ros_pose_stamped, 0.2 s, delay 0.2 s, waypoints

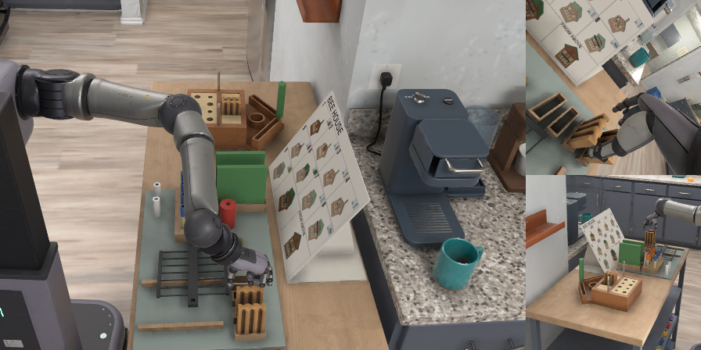R -259 -597 951, 0 0 -100, 10 -100 0, 46, tips 13 -1 105, 12 79 106, 5 37 62, -8 34 55. Base. Camera -1024 -564 1897, 76 -4 -65, 0 -100 6
pose: {position: {x: -0.2588, y: -0.5972, z: 0.9505}, orientation: {x: -0.999, y: -0.048, z: -0.001, w: 0.001}}
gripper: {position: 0.0460}
thumb: {thumb_x: 0.0127, thumb_y: -0.0010, thumb_z: 0.1046}
index: {index_x: 0.0124, index_y: 0.0787, index_z: 0.1056}
middle: {middle_x: 0.0054, middle_y: 0.0365, middle_z: 0.0625}
ring: {ring_x: -0.0083, ring_y: 0.0336, ring_z: 0.0552}
base: {forward: 0.0000, left: 0.0000, turn_left: 0.000}

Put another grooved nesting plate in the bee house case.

pose: {position: {x: -0.2574, y: -0.5979, z: 0.9389}, orientation: {x: -0.999, y: -0.048, z: 0.001, w: 0.001}}
gripper: {position: 0.0452}
thumb: {thumb_x: 0.0127, thumb_y: 0.0010, thumb_z: 0.1046}
index: {index_x: 0.0124, index_y: 0.0773, index_z: 0.1056}
middle: {middle_x: 0.0054, middle_y: 0.0369, middle_z: 0.0618}
ring: {ring_x: -0.0083, ring_y: 0.0336, ring_z: 0.0553}
base: {forward: 0.0000, left: 0.0003, turn_left: -0.001}
